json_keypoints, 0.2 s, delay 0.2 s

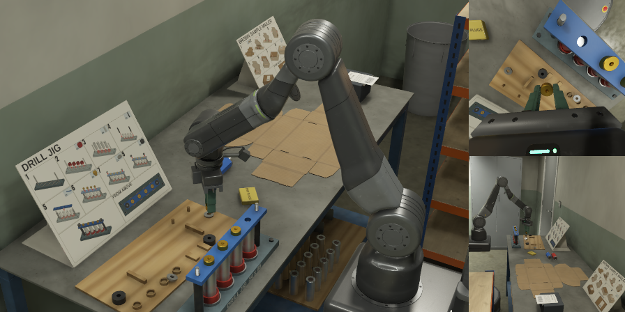R 530 15 146, 0 0 -100, -64 77 0, 25. Base. Camera -183 1198 1147, 41 -75 -53, -88 -48 0
{"arm": {"points": [529.1, 14.4, 266.0, 544.0, -2.4, 146.1, 515.4, 31.8, 146.0]}, "base": [0.0, 0.0, 0.000]}

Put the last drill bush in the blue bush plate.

{"arm": {"points": [435.9, 13.3, 296.9, 445.8, 1.4, 176.9, 425.5, 25.8, 177.0]}, "base": [0.0, -0.2, 0.000]}
